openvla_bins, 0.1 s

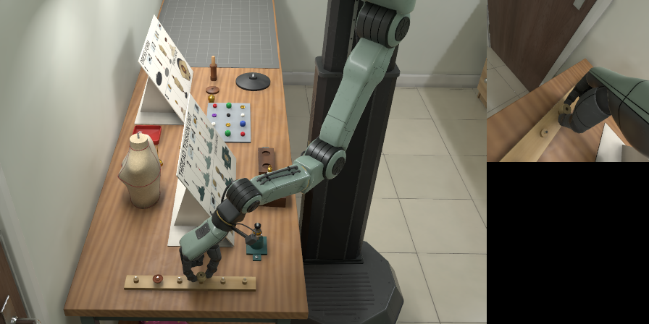R -113 299 1459, -1 80 61, -95 17 -24, 9, tips 20 36 148, 21 75 150, 8 52 83, -13 49 74. Base. Camera 1163, 2 -80 -61

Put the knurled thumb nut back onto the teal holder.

131 122 126 128 124 125 0 128 128 128 128 128 128 128 128 127 128 129 127 128 128 128
